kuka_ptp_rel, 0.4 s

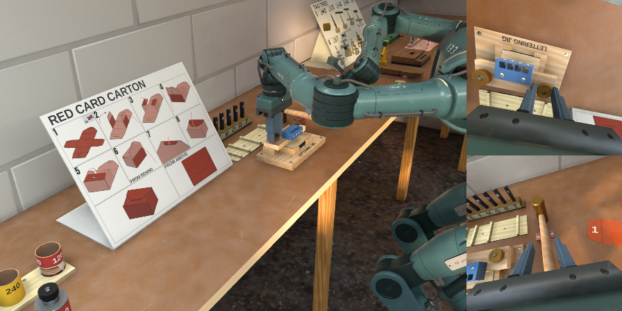R joints 99 11 -106 112 47 -89 -67, 482 1 73, 74 -7 -67, -11 -99 -1, 40. L joints 92 42 -90 88 92 -92 -141, 515 221 71, -1 0 -100, 11 99 0, 28. Torso joints 262. Base. Camera 38 1268 613, 45 -76 -47, -87 -49 -4

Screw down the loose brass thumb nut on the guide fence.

R: PTP_REL {A1 -3.01, A2 -0.84, A3 -2.90, A4 -1.51, A5 -3.21, A6 1.27, A7 1.39}
L: PTP_REL {A1 0.98, A2 0.01, A3 -0.64, A4 0.18, A5 0.67, A6 0.04, A7 8.89}
L: GRIP(43.3)
SET_torso({t1 2.1})
